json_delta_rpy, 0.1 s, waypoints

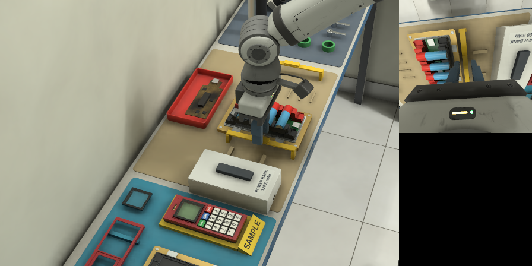R 605 111 45, 0 0 -100, 9 100 0, 26. Camera 387 948 896, 28 -66 -70, -95 -32 -7

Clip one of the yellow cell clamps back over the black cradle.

{"arm": {"position": {"x": -0.7, "y": 0.4, "z": -8.3}, "rotation": {"roll": -0.2, "pitch": 0.3, "yaw": 0.7}}}
